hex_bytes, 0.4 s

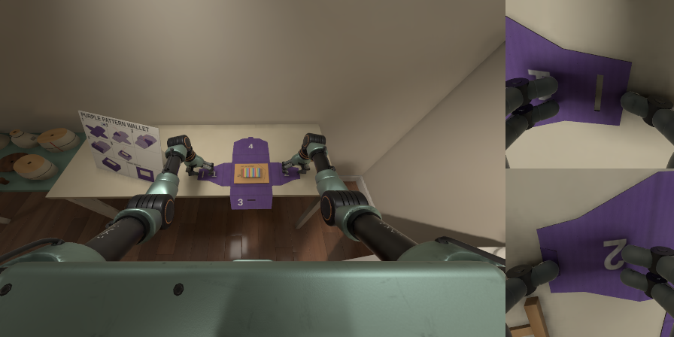R 207 752 465, -19 98 0, -98 -19 -1, 54, tips 0 -36 133, 12 35 135, -12 35 135. L -255 755 457, 19 98 0, -98 19 -2, 54, tips 0 36 134, 12 -35 135, -12 -35 135. Base. Head 0 57. Camera 765, 0 84 54, 100 0 0

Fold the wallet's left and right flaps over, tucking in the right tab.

8078007A480080080095780080080080080080080080080080080080080080080091D800800800800800800800800800800800800800800
